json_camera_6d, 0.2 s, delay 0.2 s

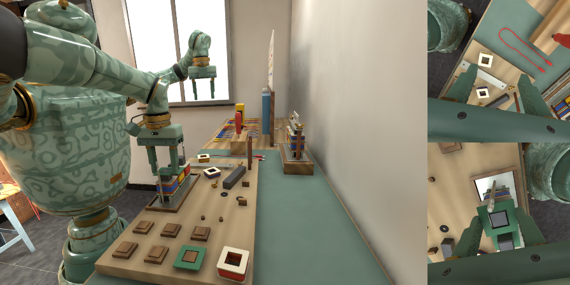R -134 72 563, 7 95 29, -97 0 23, 49. L -40 -194 868, 7 96 29, 99 -11 12, 60. Base. Camera 348, -7 -95 -29
{"right": {"position": [-0.134, 0.072, 0.563], "rotation": [-0.222, 0.301, -0.927, -0.973, -0.005, 0.232], "gripper": 0.049}, "left": {"position": [-0.040, -0.194, 0.868], "rotation": [-0.144, -0.273, 0.951, 0.987, -0.110, 0.118], "gripper": 0.060}, "base": [0.000, 0.000, 0.000]}

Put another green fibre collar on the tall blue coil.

{"right": {"position": [-0.133, 0.093, 0.569], "rotation": [-0.222, 0.301, -0.927, -0.973, -0.003, 0.232], "gripper": 0.046}, "left": {"position": [-0.040, -0.194, 0.867], "rotation": [-0.144, -0.273, 0.951, 0.987, -0.110, 0.118], "gripper": 0.060}, "base": [0.000, 0.000, 0.000]}
